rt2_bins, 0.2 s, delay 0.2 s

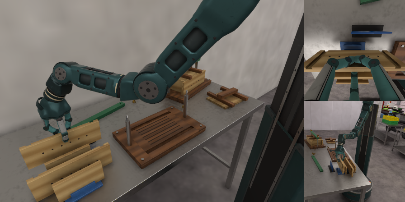R 609 -79 130, 0 1 -100, -98 -20 0, 7, tips 0 -6 150, 5 3 151, -20 12 152. Base. Camera 247 418 573, 7 -86 -51, -100 -8 -2

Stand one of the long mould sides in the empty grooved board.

0 97 116 159 126 126 139 205 128 128 128 128 128 128 128 128 128 128 128 128
